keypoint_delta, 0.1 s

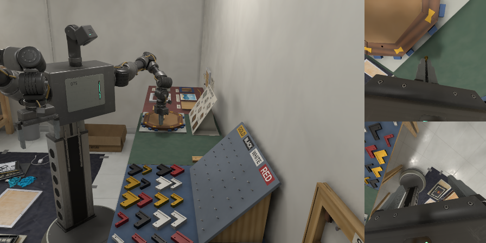R -486 471 951, 0 100 0, -67 0 -74, 110. L -111 754 1857, 0 100 0, 60 0 -80, 3. Base. Camera 1643, 2 37 93, 100 -5 0

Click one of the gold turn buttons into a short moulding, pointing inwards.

R500500500 L462501556499500505502500495 B500500500
